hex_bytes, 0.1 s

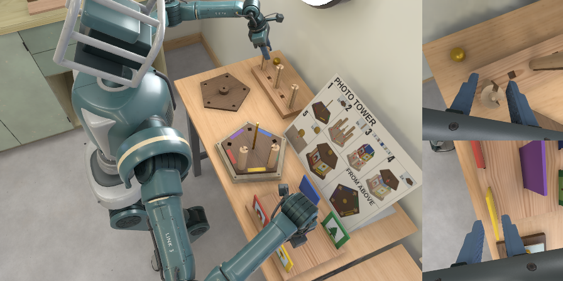R 190 882 277, 3 100 3, 92 -4 39, 26. L 224 931 1053, 40 91 -8, -22 1 -98, 41. Base. Camera 1052, -1 83 56, 100 1 0

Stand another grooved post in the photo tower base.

800800800800800800C2C7F1806816800800800A0E800800800
